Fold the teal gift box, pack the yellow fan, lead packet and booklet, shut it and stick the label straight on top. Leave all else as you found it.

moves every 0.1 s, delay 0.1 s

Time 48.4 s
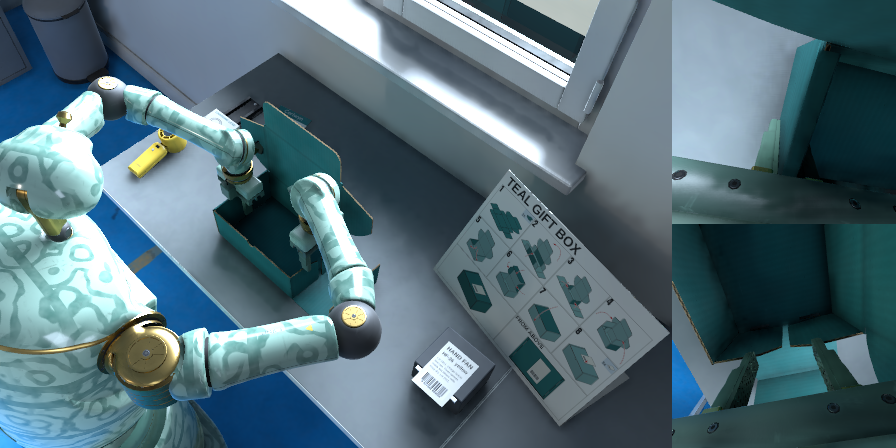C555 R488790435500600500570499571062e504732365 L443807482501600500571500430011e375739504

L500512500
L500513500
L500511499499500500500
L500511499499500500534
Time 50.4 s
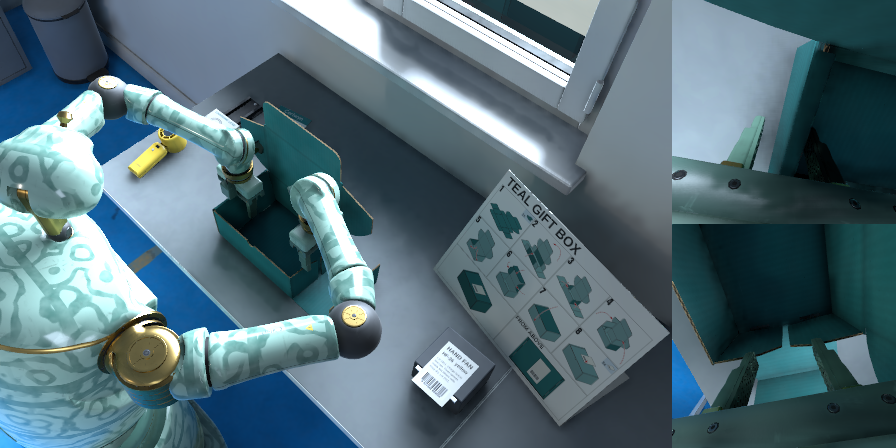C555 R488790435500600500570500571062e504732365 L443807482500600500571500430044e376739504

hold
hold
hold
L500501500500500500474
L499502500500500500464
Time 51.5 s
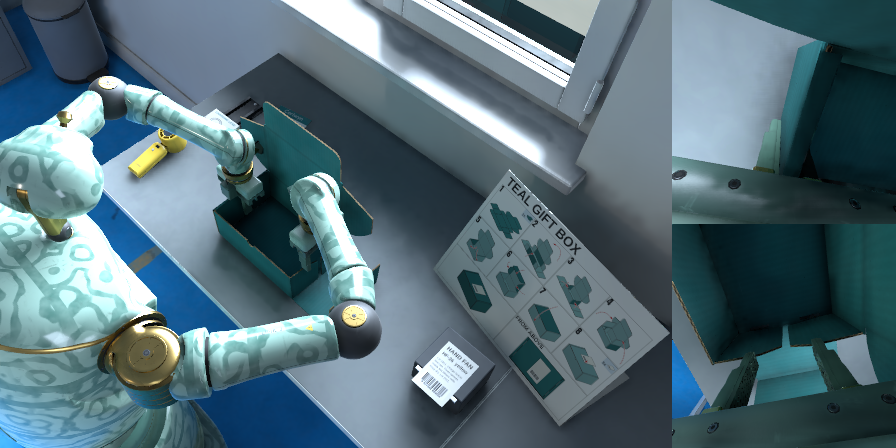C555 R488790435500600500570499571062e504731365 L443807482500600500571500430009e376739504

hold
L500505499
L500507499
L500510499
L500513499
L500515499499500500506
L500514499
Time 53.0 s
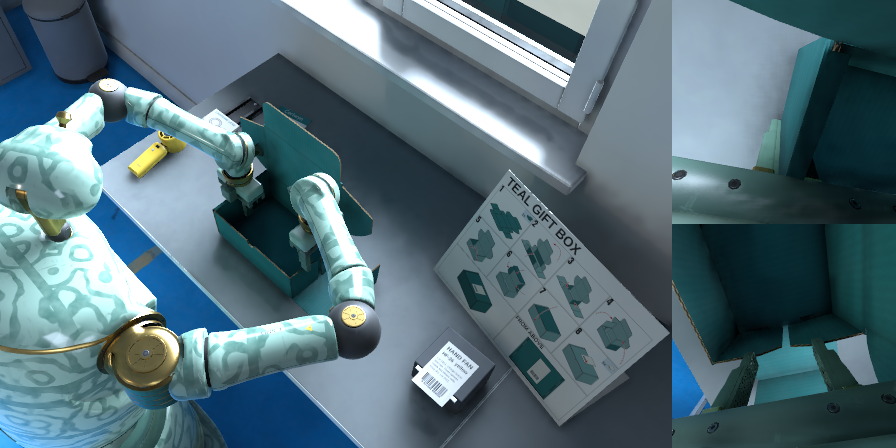C555 R488790435500600500570500571062e504732365 L443809483501600501571500430009e376741504

L497510501502501504510
L496510502503501505506
L495509503504500506507
L494509504505500507500
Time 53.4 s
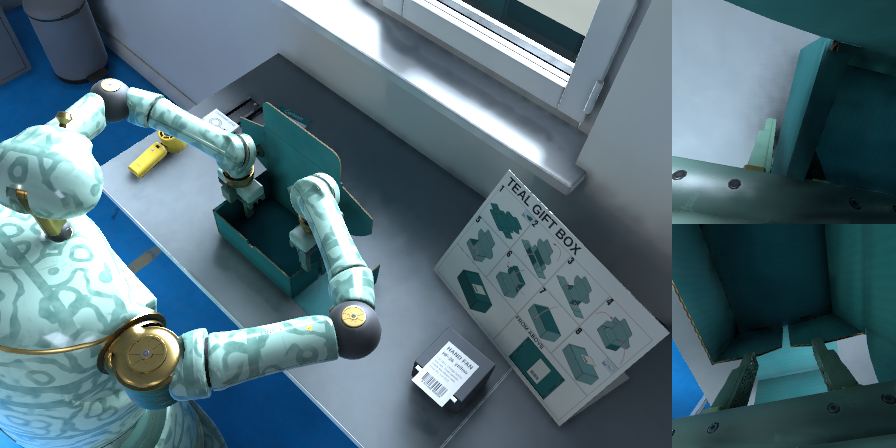C555 R488790435500600500570500571062e504732365 L442810483498600504571504430016e377740504

L494509504505500507510
L494509504505501507500
L494509504505501507508
L495509503504500506500
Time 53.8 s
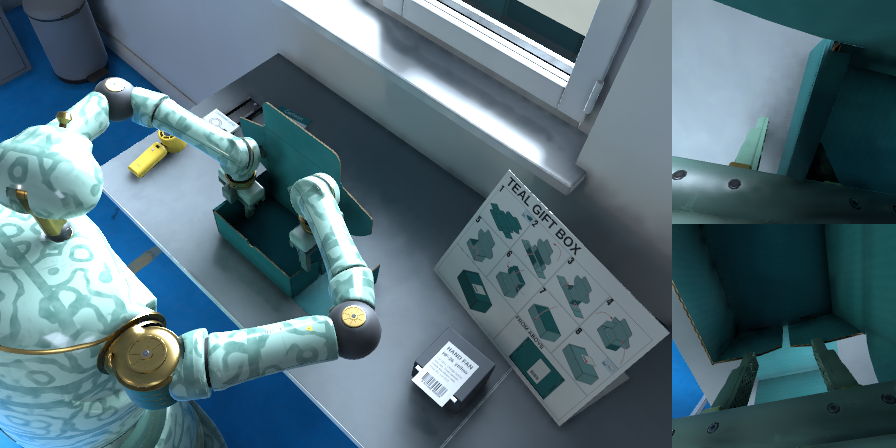C555 R488790435500600500570500571062e504732365 L441809484491599511570514430035e380738502

L496509502
L497510501501500503500
hold
hold
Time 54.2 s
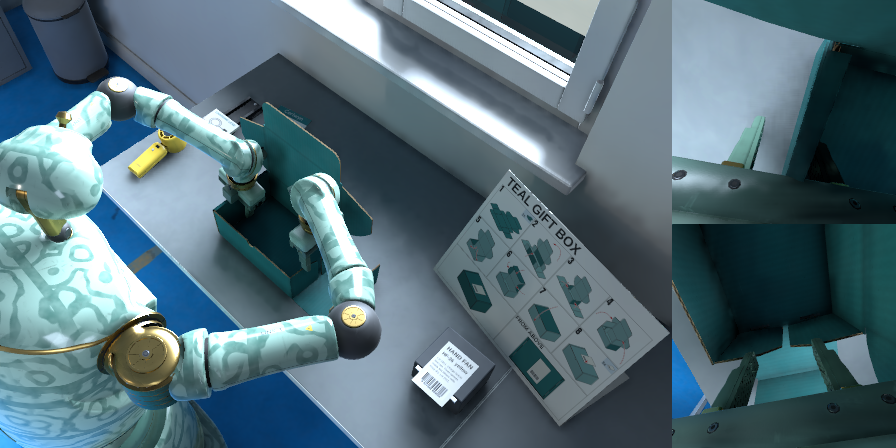C555 R488790435500600500570500571062e504732365 L440809485487598514570519431043e382737501

L504501494492500494500
L509492488485500487500
R500505499 L508491491488500489500
hold
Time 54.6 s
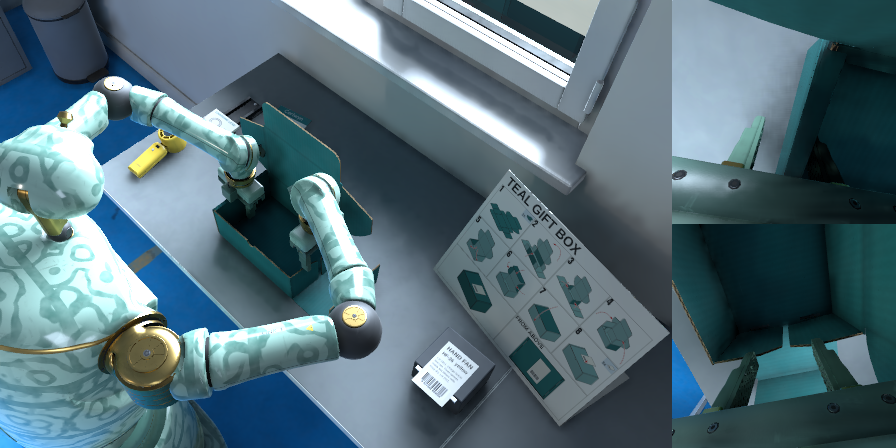C555 R488790435500600500570500571062e504732365 L442808483496600504571506430043e377738504

hold
L500500500
R499505499 L500500500500500500487
R497505501 L500501500
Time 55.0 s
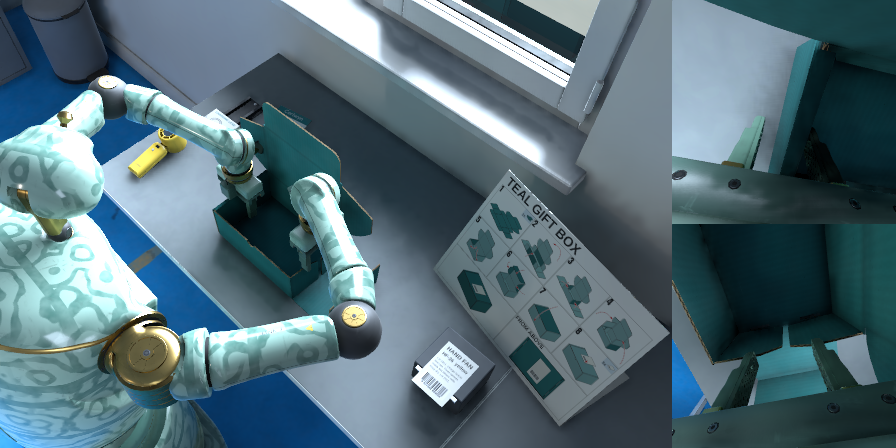C555 R488790435500600500570500571062e504732365 L443807482500600500571500429043e376739504

R495502503499501500488 L500502499500500500461
R497489498500507500500
R501475490500514500500
R508472480500527500500
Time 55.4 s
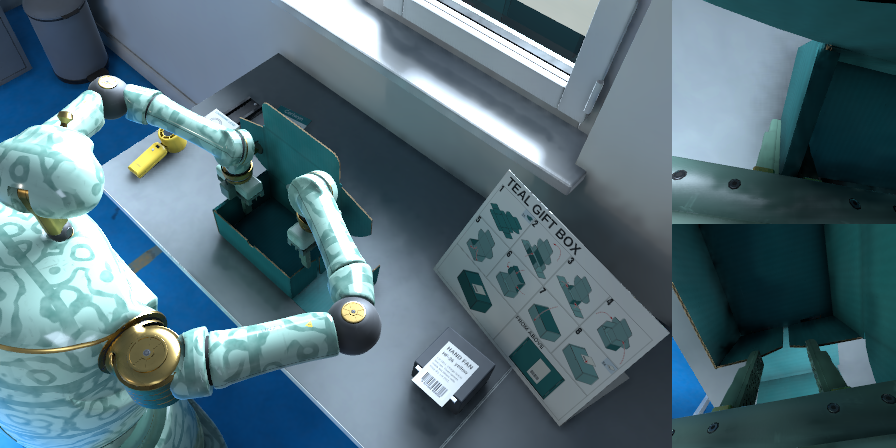C555 R487789436500600500573500569050e504730366 L443807482500600500571500430009e375739504

R512481475500537500500
R515490473500542501500
R516494475500544502500
R517499479500544502500
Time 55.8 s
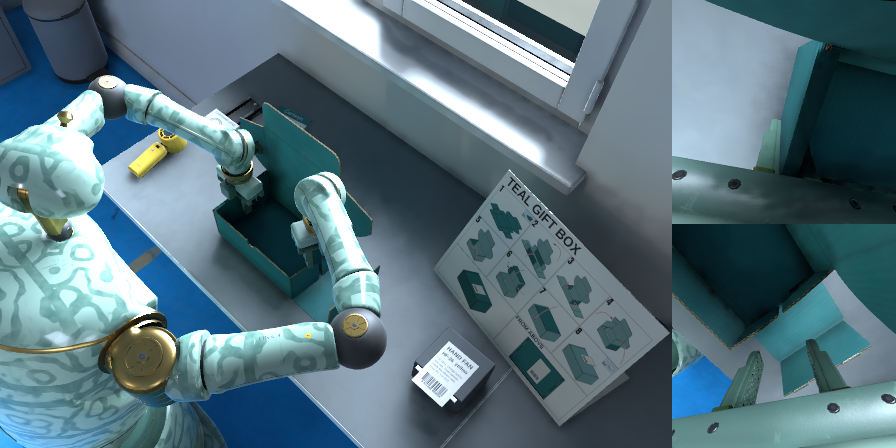C555 R492780426500600501596500527050e505722355 L443807482500600501571500430009e375739504

R518503483500543503500
R520508487501542504500
R520514490501542505500 L500501500
R519528493501537504500
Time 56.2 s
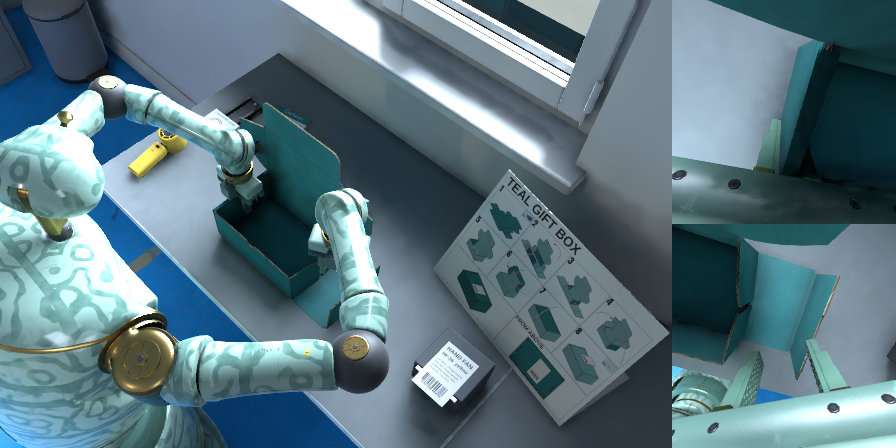C555 R499781419496600503594505466050e505720346 L443807482500600501571500430009e376739504

R516539496501529503500
R510538499501516502500
R504529500501506500460
R500516501501500499460
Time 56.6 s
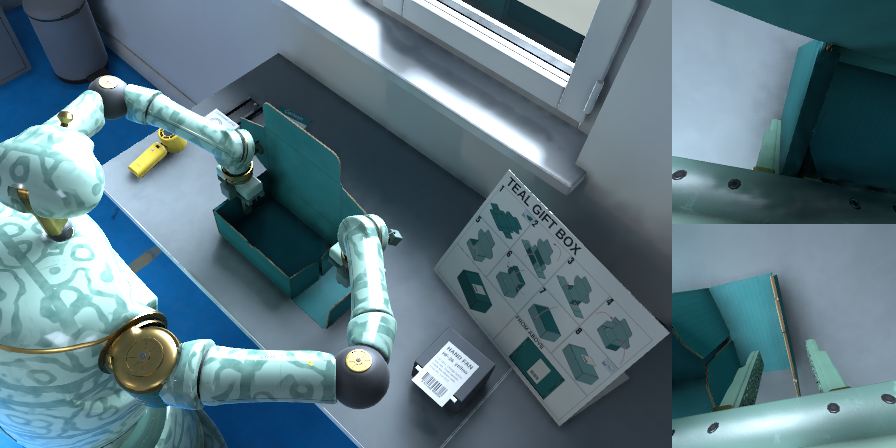C555 R506794417493600506571510430050e506727343 L443807482500600501571500430009e375739504

R499506500501499500460
R499501500500499500489
R498500501
hold
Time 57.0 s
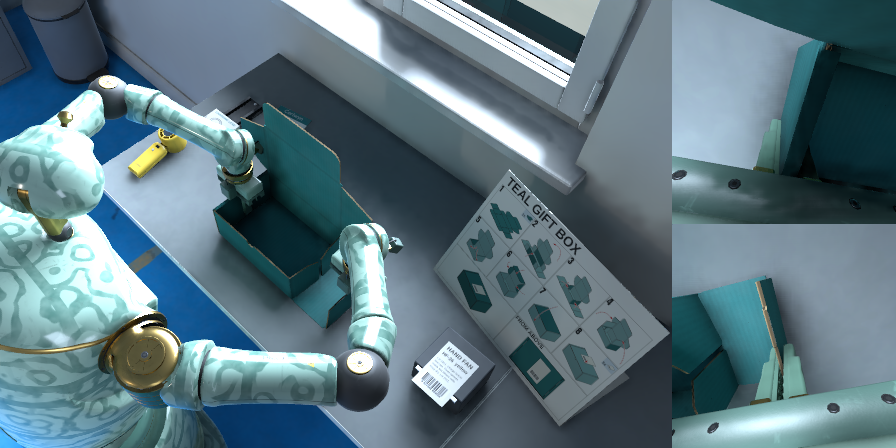C555 R507799417494600507570509430003e506729343 L443807482500600501571500430009e376739504

hold
R497492502500500500500
R496483503498500498500
R492475507495500495500
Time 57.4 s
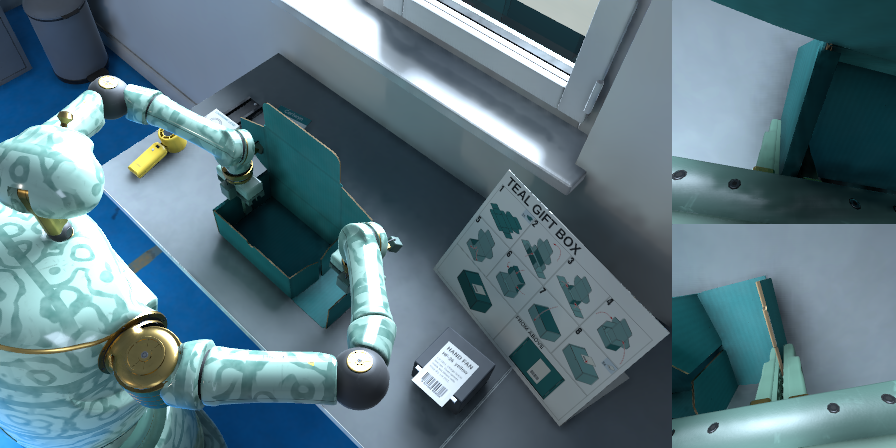C555 R507798417494600506570508429003e506728344 L443807482500600501571500430009e376739504

R488471511492500492500
R483468517491499490500
R480469520491499490500
R479474521493499491500
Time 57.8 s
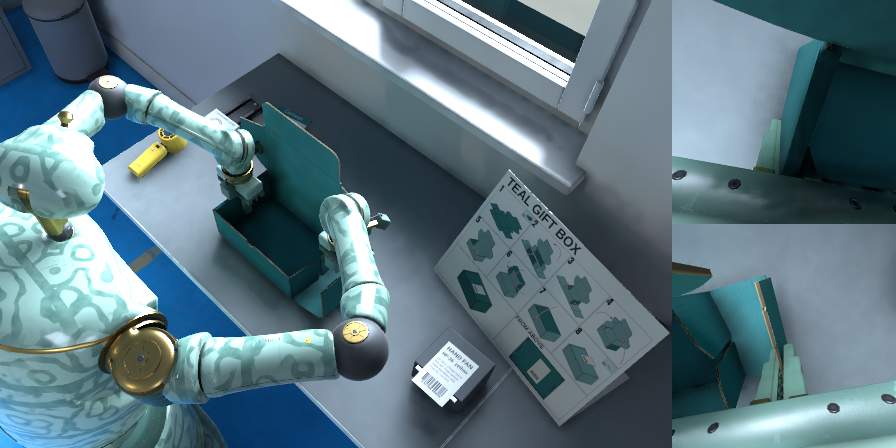C555 R503787421505600493570491429003e505719354 L443807482500600501571500430009e376739504

R479479521495499494500
R482486518497499496500
R487492513499499497540
R498500502502499500540
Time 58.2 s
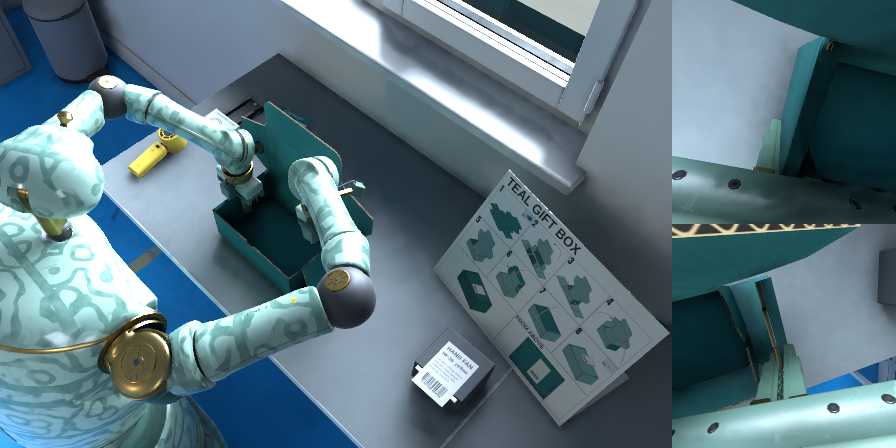C555 R495778429516597482568476431003e500709369 L443807482500600501571500430009e376739504

R508506493504499502540
R511508489504500503512
R509505490503500503523
R509494490505500505500
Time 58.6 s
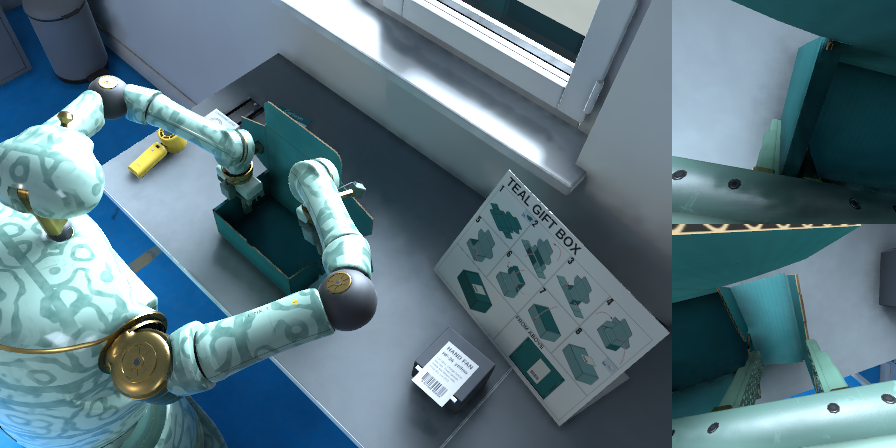C555 R497779427515598485569479431050e502711366 L443807482500600501571500430009e375739504

R513482486509500508520
R521480478514500513500
R527486472518500518500
R531500469520500521500
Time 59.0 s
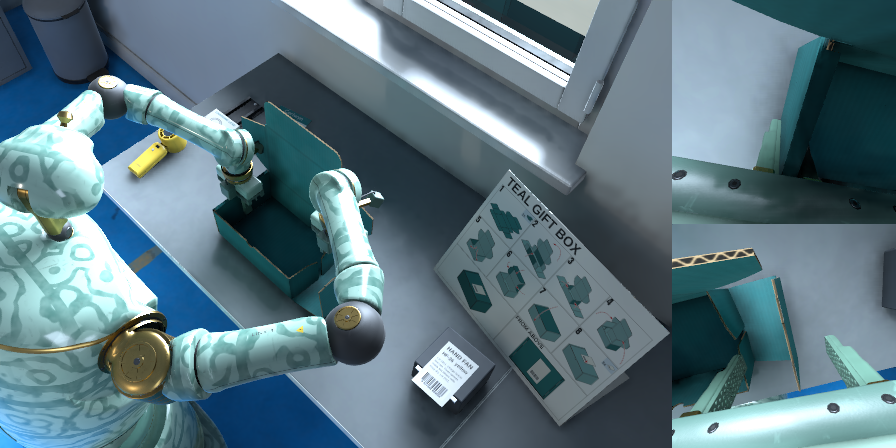C555 R502774421503600497570496429090e504713351 L443807482501600501571500430009e375739504

R530513469521500522500
R522529477521500522500
R513538486520500520500
R505537496516500515500
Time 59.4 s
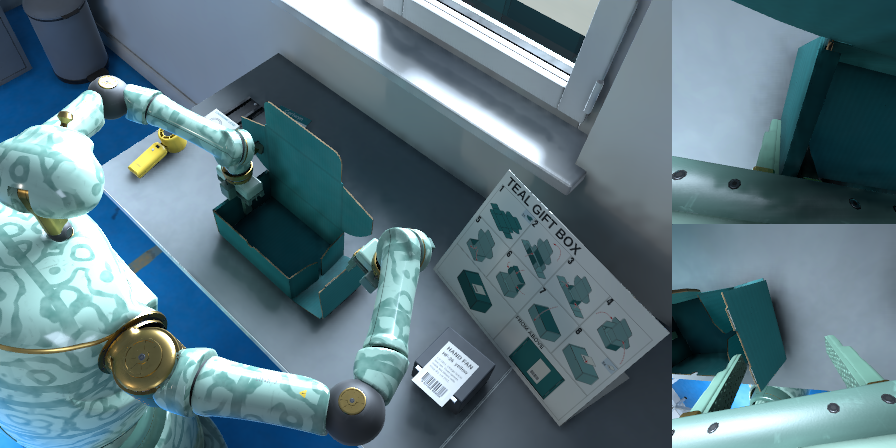C555 R514779409473592527565538434090e503726328 L443807482500600501571500430009e375739504

R499528501511500510500
R497516502
R498505501502501501500
hold
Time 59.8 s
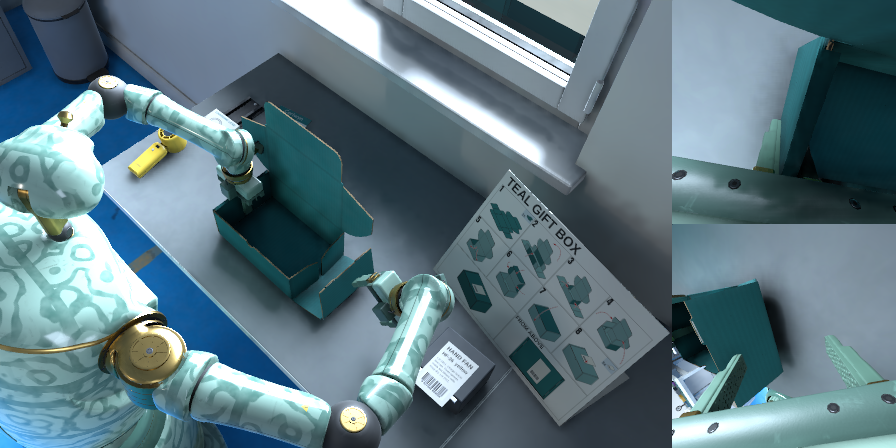C555 R515791409458581541557558443090e502734325 L443807482500600501571500430009e375739504

R500500500
R498501502500500501500
R485504515504499505500
R472507529508499509500e503507512
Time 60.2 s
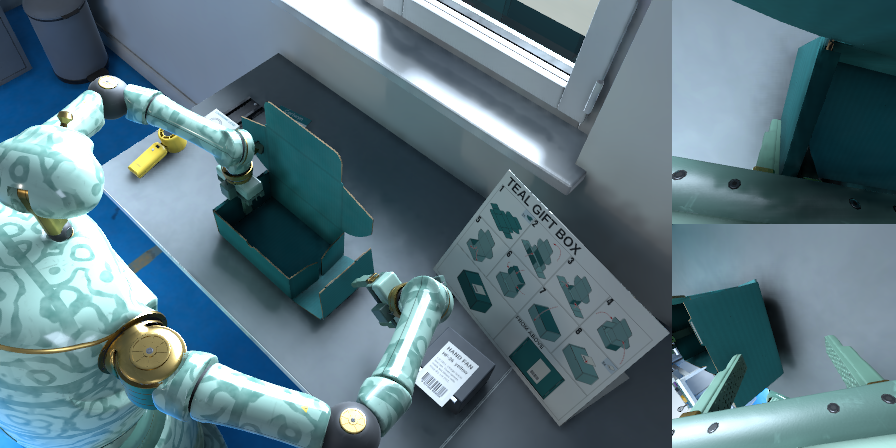C555 R515791409458581542557559443090e502734324 L443807482501600501571500430009e375739504

R466506534508500508500
R468501531505501505500
R471500527503500502500
R476499524501500500500
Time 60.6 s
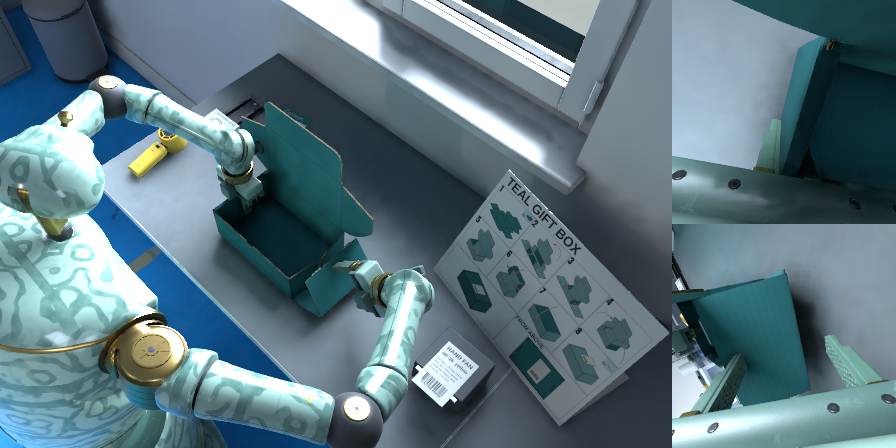C555 R503794421451572549550570449090e503737329 L443807482501600501571500430009e375739504

R480492520498500498500
R482484517496500496490
R484484515493500493500
R486490514491500491492
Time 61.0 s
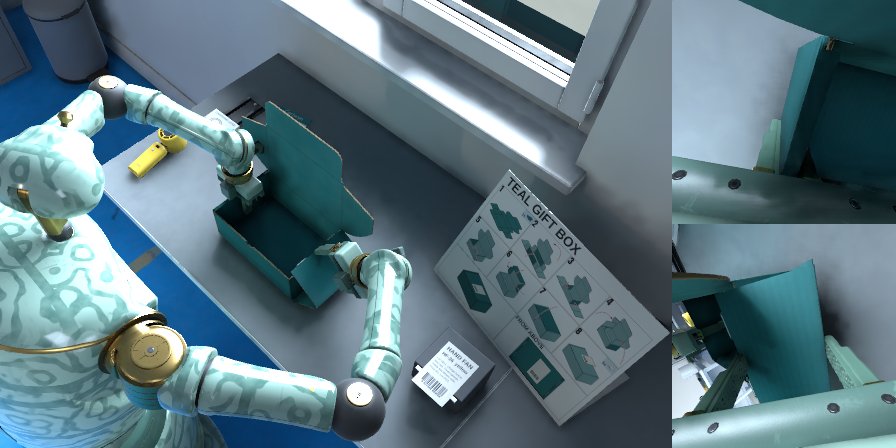C555 R494790430452574548552567447081e505736335 L443807482501600501571500430009e375739504

R485494515490500489500e504479527
R483495517489500488497e502477533
R482497518488499488500
R483500517488499488500
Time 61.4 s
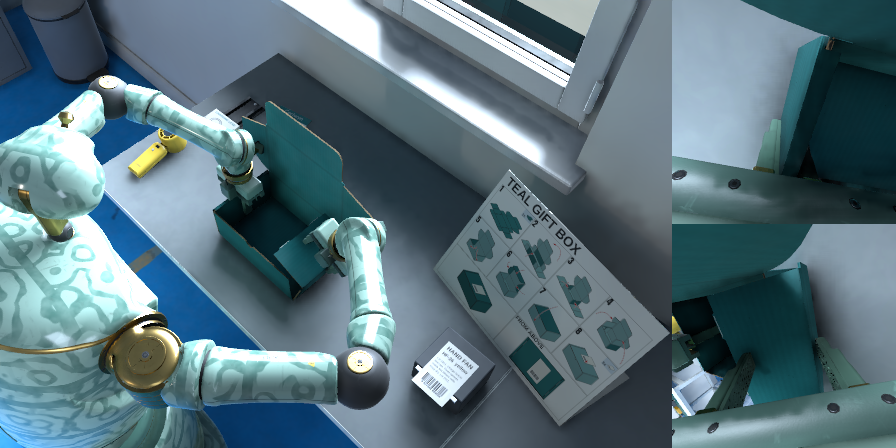C555 R487787437464586536561551439070e506728346 L443807482500600501571500430009e376739504

R489508510487500488500
R496514504487500487500
R499518501488500487500
R501521499488500487496
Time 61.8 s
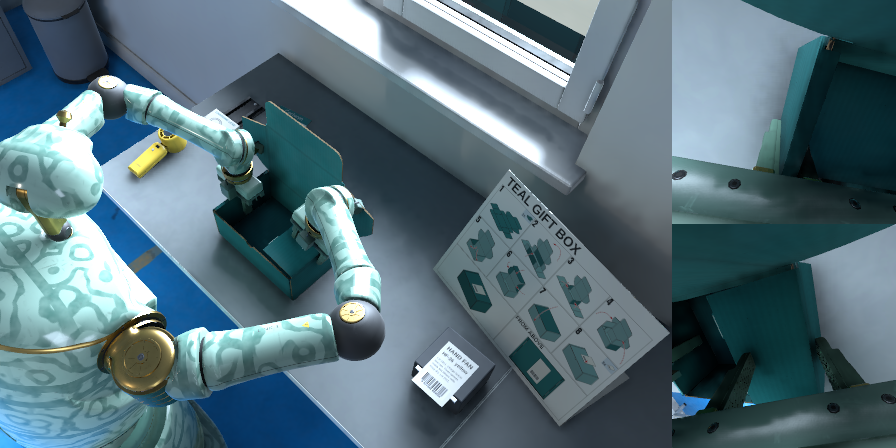C555 R483790441480596519568527432070e504721362 L443807482501600501571500430009e375739504

R501521499488500488500
R501520499489500489500
R502519497493500493500
R504517495498499497486 L500501499499500501510
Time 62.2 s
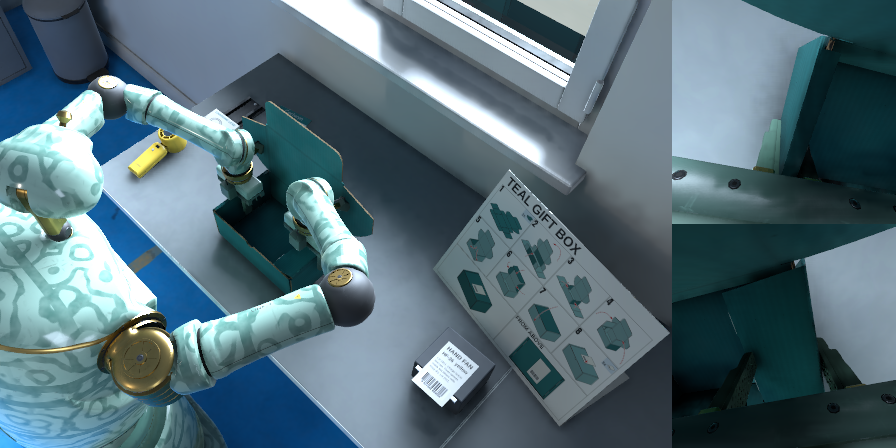C555 R483799441498600502570503429066e501719374 L443807482501600501571500430009e375739504

R506516493 L500501499499500501508
R506519493500500501490
R507518493500500501490
R507507492501500501475
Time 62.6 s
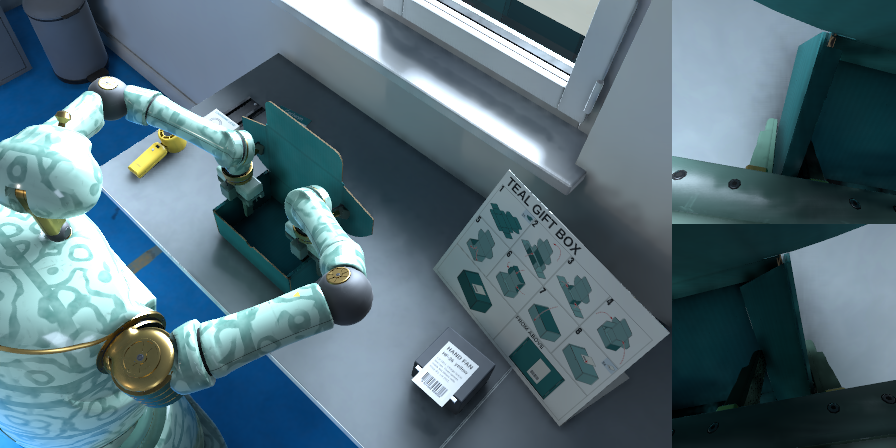C555 R485806439500600499571499429043e501723375 L443808482500600500571500429017e376739504

R506503492
R503503496500500500484
R501503498
R499503500
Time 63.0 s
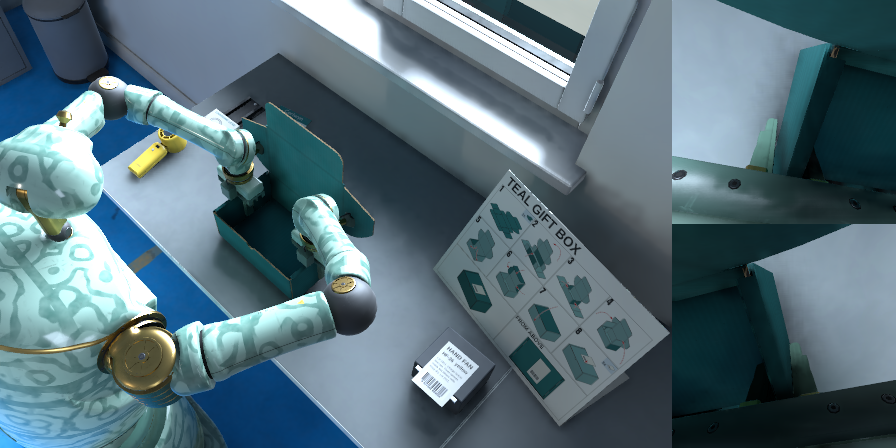C555 R488807436500600500571500429013e502724372 L443807482500600500571500430017e376739504

R499504500 L500501500
R499505500500500500495 L501503500500501500500
R499507500499500500504 L501505500
R498510500 L501505501
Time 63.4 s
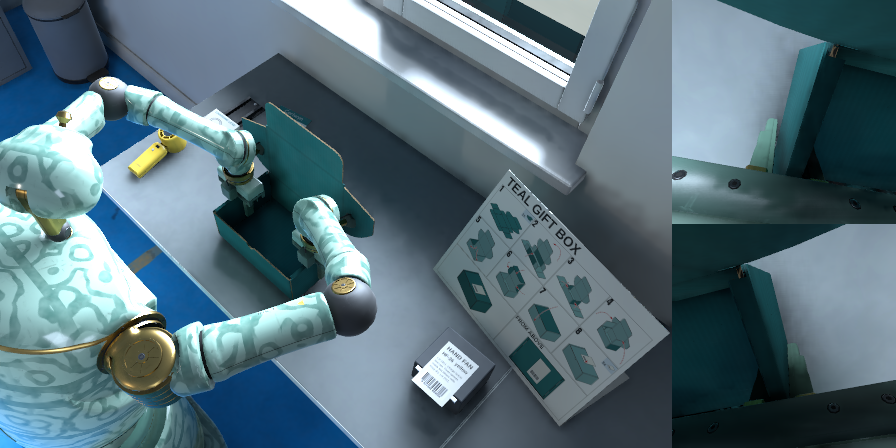C555 R488808436500600500571500429010e502724371 L443808482500600500571500429017e376739504

R498513500500500500504 L500506501
R498513500499500500500 L500506501
R500513499497500498500 L498507502502500502500
R501513497495500496510 L496508503504500504503
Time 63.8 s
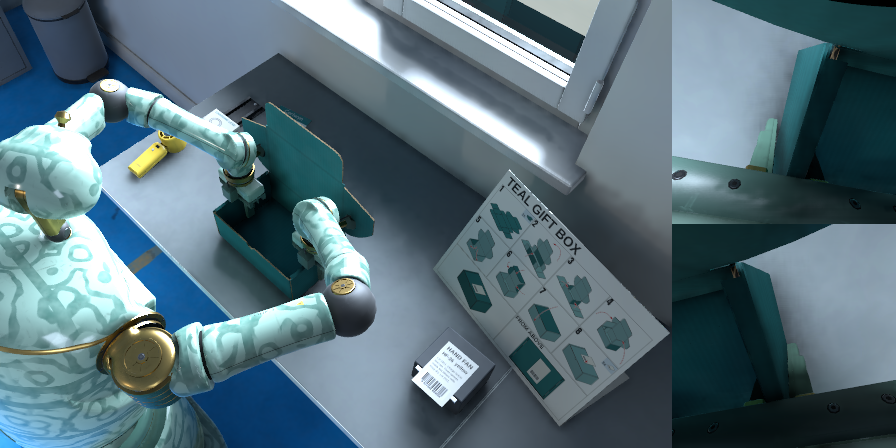C555 R488809436501600500571500429010e502725372 L443809482500600500570500429017e376740504

R503512495493500494500 L495508504505500506500
R504511494492500493512 L494507505506500508512
R505510493491500492500 L493507506506500508500
R505510494491500493510 L493507505506500508510
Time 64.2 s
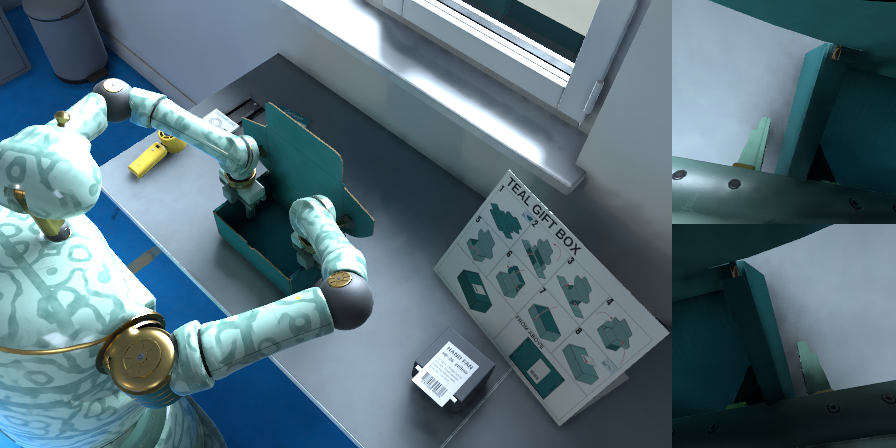C555 R489810435506600495570492429032e501724375 L442809484494600508570510430032e379739502

R504510495493499494500 L494507505505501506500
R503510496495500496500 L496508503503501505500
R502511496 L497508502
R500510498497500500500 L498507501499500501500
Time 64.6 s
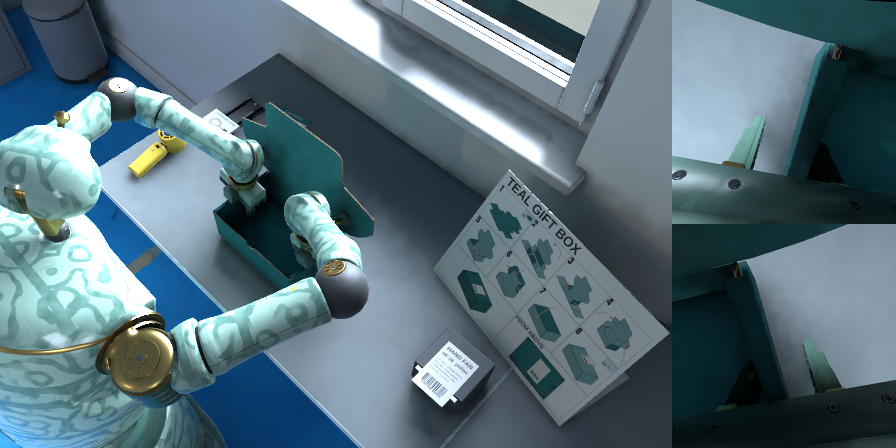C555 R490809434513598488569482430044e499722379 L441809485487598514569519430043e383737501

R495503503504500507500 L503500495492500494500
R490495509511500513500 L508493490486500488500
R491492507510500510500 L507491492488500490503
hold
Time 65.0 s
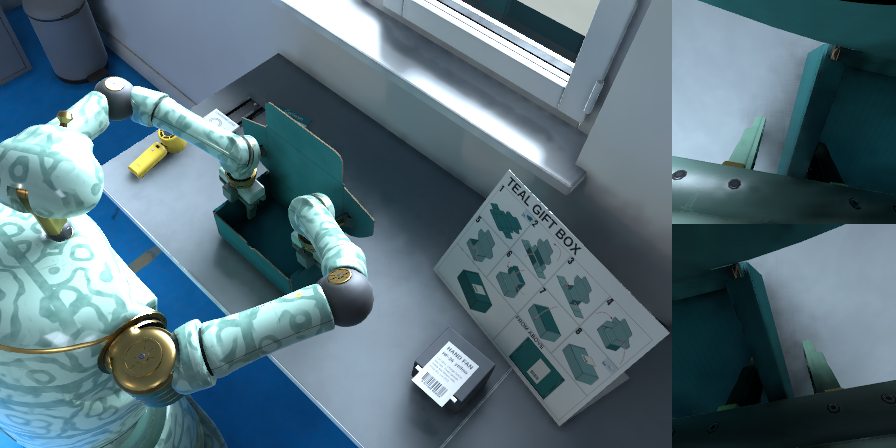C555 R489809436504600496571495429042e501724374 L442808483496600505570506429042e378738503

R499498500 L500498499499500499500
hold
R500500500500500500503
hold
